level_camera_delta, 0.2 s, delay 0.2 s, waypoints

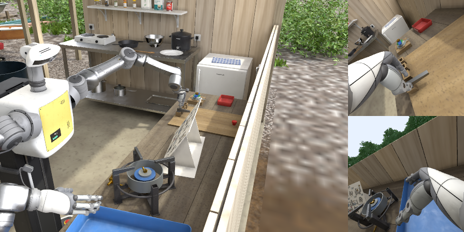R -285 682 751, 39 50 77, 89 0 -45, 104, tips 9 -10 133, 25 113 135, 7 113 135, -11 113 131. L 75 836 1828, 0 100 -1, -34 0 -94, 11, tips 15 -31 134, 16 -70 135, 7 -46 80, -11 -43 71. Base. Camera 933, 1 45 89, 100 -3 0

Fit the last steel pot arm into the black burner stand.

R500500500500499500499t500500500i500500500m500500500r500500500 L500508500500499500498t500497500i500502500m500500499r500500499 B500500500
